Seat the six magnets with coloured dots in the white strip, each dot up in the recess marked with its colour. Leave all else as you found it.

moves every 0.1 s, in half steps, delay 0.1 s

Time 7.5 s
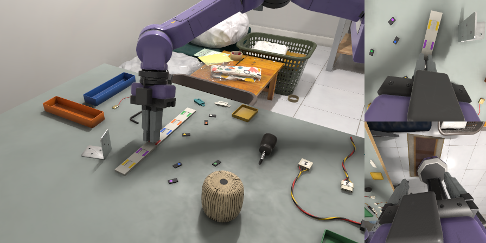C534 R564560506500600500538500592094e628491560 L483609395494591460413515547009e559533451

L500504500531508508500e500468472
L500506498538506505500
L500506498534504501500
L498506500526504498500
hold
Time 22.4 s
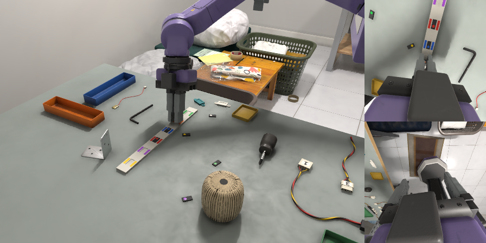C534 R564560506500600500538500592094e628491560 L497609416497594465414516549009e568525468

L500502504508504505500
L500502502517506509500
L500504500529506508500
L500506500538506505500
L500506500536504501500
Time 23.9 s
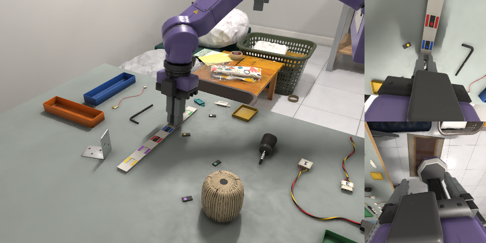C534 R564560506500600500538500592094e628491560 L497611417493599489416500554020e566517457

hold
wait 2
L507486489
L514474475500502500500e506484500
L528466446500506500500
L544468418502510500500
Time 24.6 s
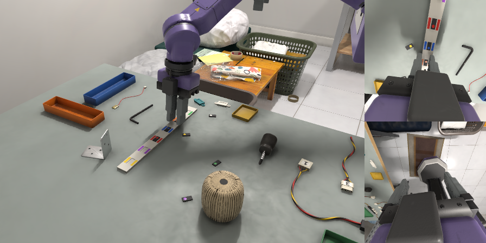C534 R564560506500600500538500592094e628491560 L499608413493599489417500555020e567514457

L556474395502516498500
L565482381504522498500
L569492372504524498500
L569502372504524498500e496476422
L563510385502522496500
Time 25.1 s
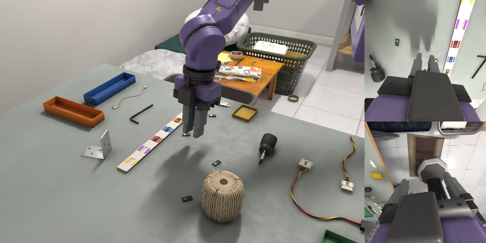C534 R564560506500600500538500592094e628491560 L511605390493599492425500566020e567506444

L553516402502520498500
L537518431500514498500
L523518458500510498500
L511512481
hold
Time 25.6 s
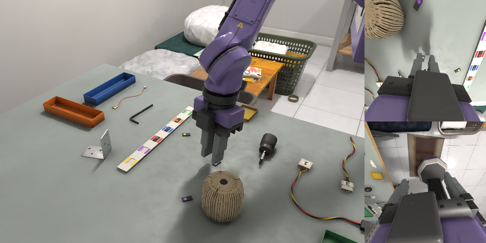C534 R564560506500600500538500592094e628491560 L518608376494600494432500573020e566506434

hold
hold
L502512500
L502520500
L500524500
L500520500
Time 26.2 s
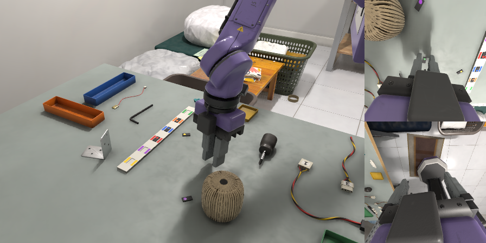C534 R564560506500600500538500592094e628491560 L519610376494600494432500573020e565507433

L500514500
L500508500
hold
hold
hold
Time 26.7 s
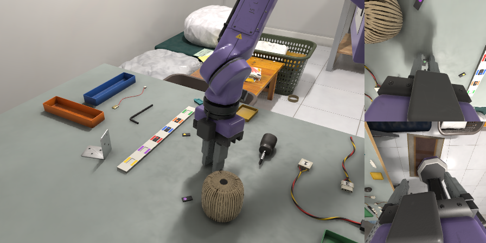C534 R564560506500600500538500592094e628491560 L518612376494600494432500573020e564508433

L500500500500500500480
hold
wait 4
L500492504
L497482510500504500500
L492474527500526504500
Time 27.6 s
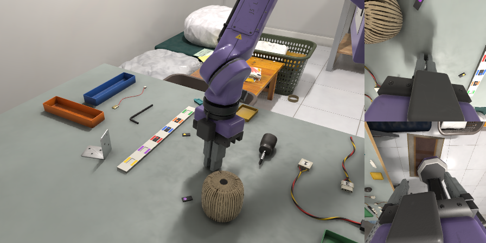C534 R564560506500600500538500592094e628491560 L518612376494600494432500573009e565508433

L485470545500554506500e521466514
L481472564501582508500e527460510
L476474576501602510500e532456500
L476480584503614512500e533456483
L477484588505618512500e530460472
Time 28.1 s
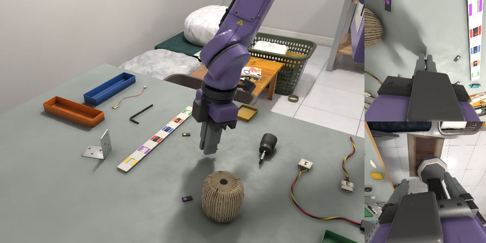C534 R564560506500600500538500592094e628491560 L515607387487599499472498596009e570500434

L479488588509620511500e523468462
L481490588511622509500e517480457
L483492588513622509500e509490455
L485494587513622507500
L486496585514622505500
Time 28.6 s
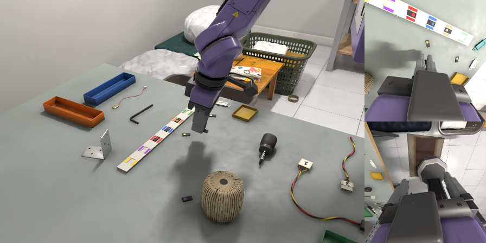C534 R564560506500600500538500592094e628491560 L511605404487598517553493584009e573496426

L488498585514620503500
L490500581514620501500e476532478
L490502579514620499500
L492506577514620495500
L491510571512620493500
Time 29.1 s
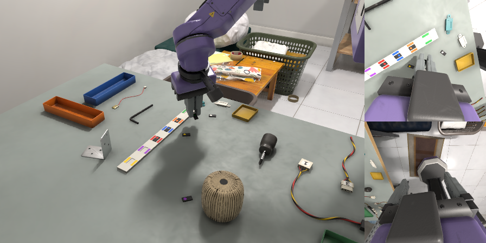C534 R564560506500600500538500592094e628491560 L508605421507595530598488515009e568503422

L495514561509612491500
L496518548507598491500e464562525
L498518532506570494500
L499514518504544498500
L501508508
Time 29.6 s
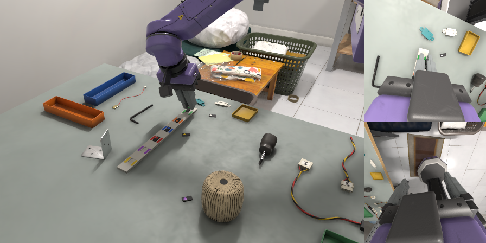C534 R564560506500600500538500592094e628491560 L507608432531593522585484449009e562514425

hold
hold
hold
L500506502
L502510502498502500500
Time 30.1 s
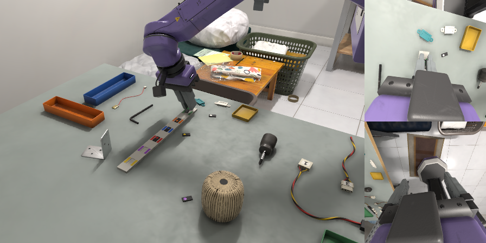C534 R564560506500600500538500592094e628491560 L507608432532593521581485444009e561514425

L502510502
hold
hold
hold
hold
L500500500
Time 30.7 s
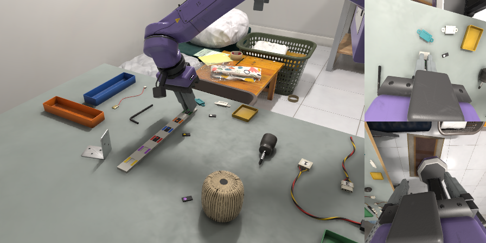C534 R564560506500600500538500592094e628491560 L507610433532593520581484443009e561515426

L498498500
L496498500
L494498498500498500500
L494500498
L494500498502498502500
L496502500503498510500
L498502500502496520500
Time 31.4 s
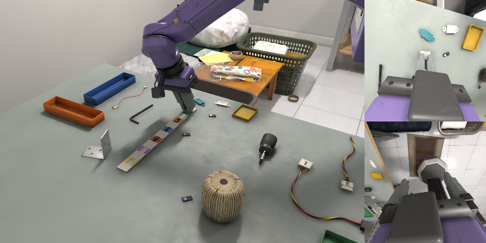C534 R564560506500600500538500592094e628491560 L506610432531593520581485444009e561515425

L500504500496496530500
L502506500489496537500
L500506500486496531500
L500504498488498521500
L498502498491500511500
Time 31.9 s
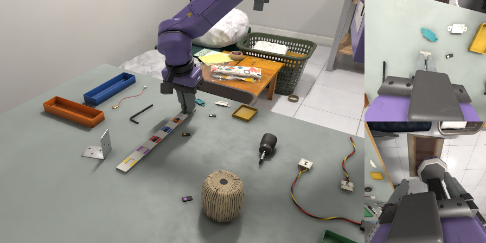C534 R564560506500600500538500592094e628491560 L506611433512598517584499447009e566505428

hold
hold
hold
hold
L500500500500500500511
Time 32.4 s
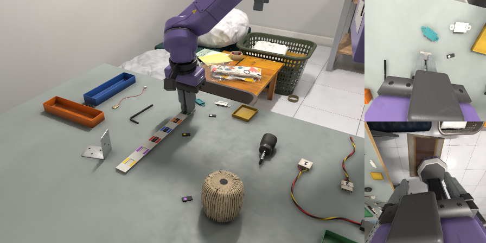C534 R564560506500600500538500592094e628491560 L506611432509599514584500446009e567504429

hold
hold
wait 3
L501484490500500500510
L500468474502494500500
L497460434508462497500e511486461
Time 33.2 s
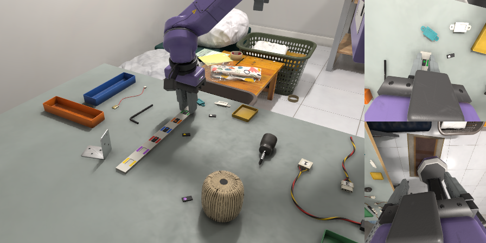C534 R564560506500600500538500592094e628491560 L506611432509599514584500446025e567504429

L492462398515428493500e511492435
L489482382521408492500e508504421
L490500388522408494500
L494516420518430497500
L496518452510456499500
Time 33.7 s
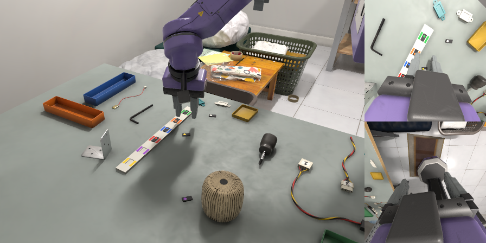C534 R564560506500600500538500592094e628491560 L504605412502596527600500492030e569504415

L498512478504478500500
hold
hold
L500502500
hold
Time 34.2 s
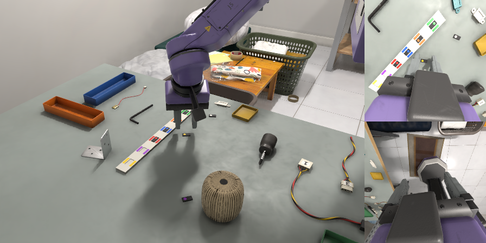C534 R564560506500600500538500592094e628491560 L504607408498595531600500507030e569505413

hold
hold
L500510500
L500520500
L500524500
L500520500
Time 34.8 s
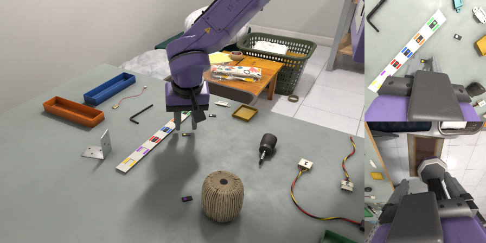C534 R564560506500600500538500592094e628491560 L504609408498595530600500506030e568506412

L500514500
hold
hold
hold
hold
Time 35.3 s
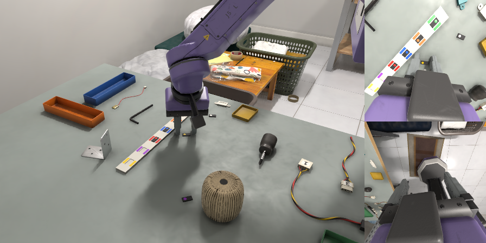C534 R564560506500600500538500592094e628491560 L504612408498595530600500506030e568507412

L500500502500500500470
hold
hold
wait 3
L494486494
L483472487502496500500
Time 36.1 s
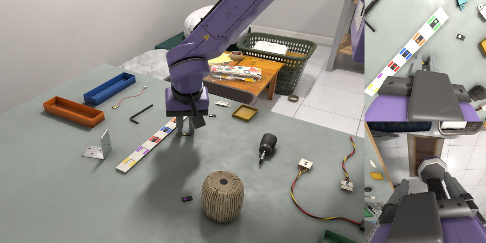C534 R564560506500600500538500592094e628491560 L504612409498595530600500506019e568507412

L457460467508478499500
L434458449514458499500
L410466429522434500500
L395476416528418504500
L387488408533408508500
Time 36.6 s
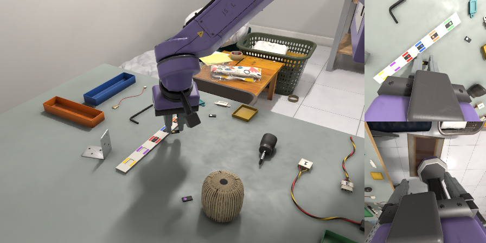C534 R564560506500600500538500592094e628491560 L493605400491593537595498530019e566515405

L387496406533406514500
L399508411529410516500
L416516424523420516500
L442520446517440515500
L466520469509462509500e498522496
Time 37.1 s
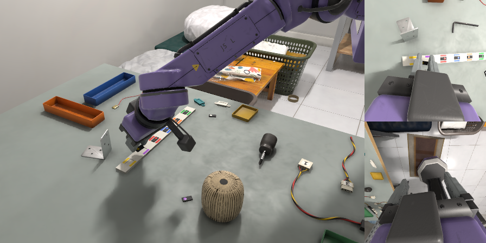C534 R564560506500600500538500592094e628491560 L473605383460583540562493578019e565530396

L483514485504480506500e496512502
hold
hold
L500500500
hold
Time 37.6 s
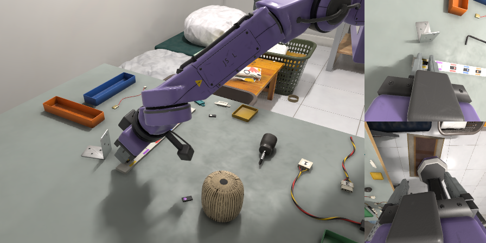C534 R564560506500600500538500592094e628491560 L470608380453580537552492585019e564531396

hold
L502504500509498513500
L504508498516498525500
L504508498514498523500
L502504498509498515500
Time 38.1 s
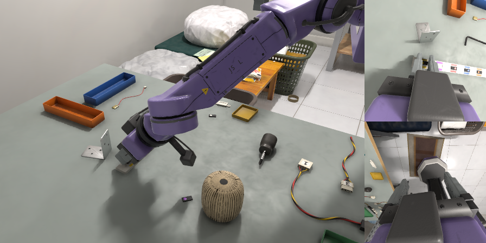C534 R564560506500600500538500592094e628491560 L470609380445573541552492585019e567531392

hold
hold
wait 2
L500500500
L502498500
L502498498
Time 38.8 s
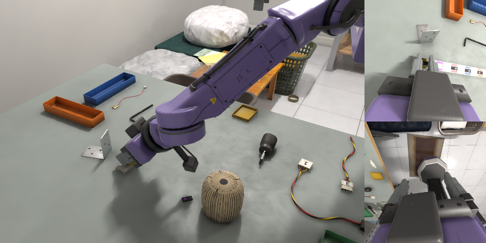C534 R564560506500600500538500592094e628491560 L470609380443571542552492585019e567530391

L502498496
L502498494496500498500
L502500496490500497500
L500504498481500489500
L500506502473500482500
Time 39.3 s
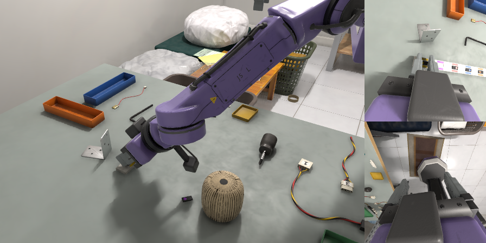C534 R564560506500600500538500592094e628491560 L470609379444573539552494585019e567529392

L498504500474500480500
L498504500479500482500
hold
hold
hold
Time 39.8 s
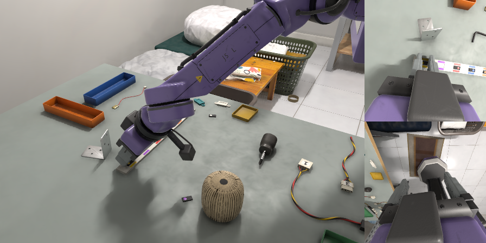C534 R564560506500600500538500592094e628491560 L470609379453583529552500586019e564528399

hold
hold
L500500500500500498511
hold
hold
L500498500
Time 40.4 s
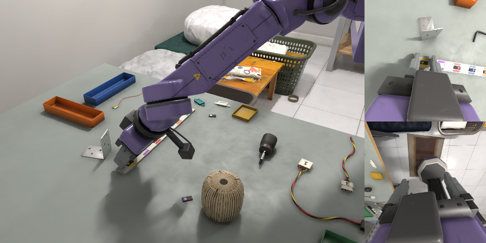C534 R564560506500600500538500592094e628491560 L470610379454584528552500586030e563529399

hold
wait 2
L511484491
L527472480500496498500
L555466456493476486500
L583468432488452473500e515418535
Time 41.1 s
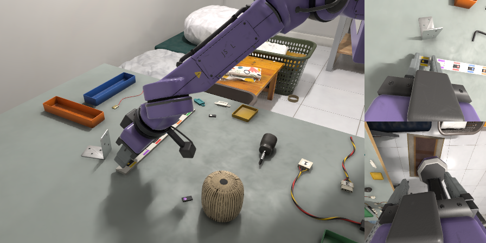C534 R564560506500600500538500592094e628491560 L472607377454584527551500586030e565523399

L607480406485424455500e504430558
L622490390486406445500e491462563
L616504393491402440500e481502546
L603516406496410444500e478532522
L573522432499432458500
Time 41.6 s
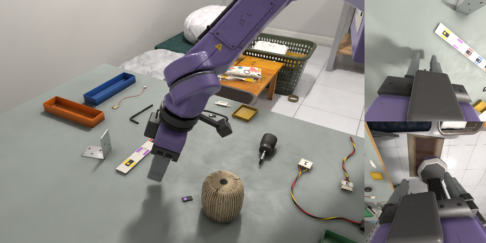C534 R564560506500600500538500592094e628491560 L493605359476597502500498600030e564517407

L547522458500458474500
L525516480499478486500
hold
hold
hold
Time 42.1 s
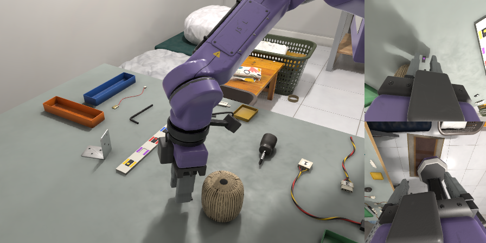C534 R564560506500600500538500592094e628491560 L501608352491600498475500597030e562521407

hold
L500512500500498500490
L500520500
L500524500
L500520498500498500500
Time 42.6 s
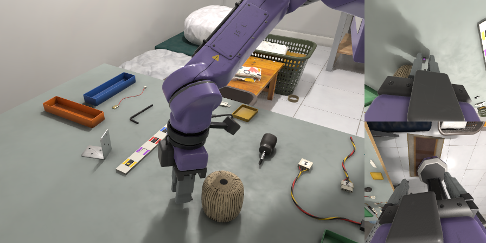C534 R564560506500600500538500592094e628491560 L501611352491600497474500596020e562523406

L500514500
L500508500
hold
hold
hold
L500500500500500500480
